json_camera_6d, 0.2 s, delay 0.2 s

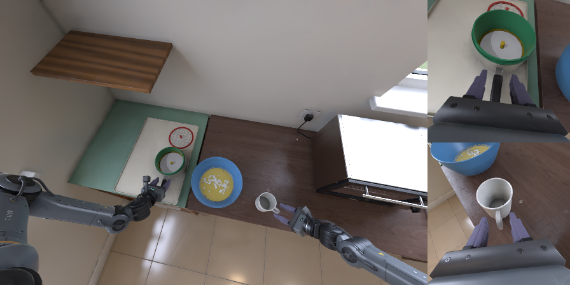R 304 316 767, -55 -8 83, 63 -70 35, 46. L -256 198 844, 14 -28 95, 98 18 -9, 50. Base. Camera 908, 0 -45 -89
{"right": {"position": [0.304, 0.316, 0.767], "rotation": [-0.552, -0.714, -0.431, 0.630, -0.695, 0.345], "gripper": 0.046}, "left": {"position": [-0.256, 0.198, 0.844], "rotation": [0.141, -0.943, -0.301, 0.980, 0.177, -0.095], "gripper": 0.050}, "base": [0.000, 0.000, 0.000]}

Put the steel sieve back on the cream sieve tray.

{"right": {"position": [0.328, 0.312, 0.714], "rotation": [-0.551, -0.714, -0.431, 0.630, -0.695, 0.347], "gripper": 0.046}, "left": {"position": [-0.263, 0.202, 0.776], "rotation": [0.141, -0.943, -0.302, 0.980, 0.177, -0.095], "gripper": 0.050}, "base": [0.000, 0.000, 0.000]}
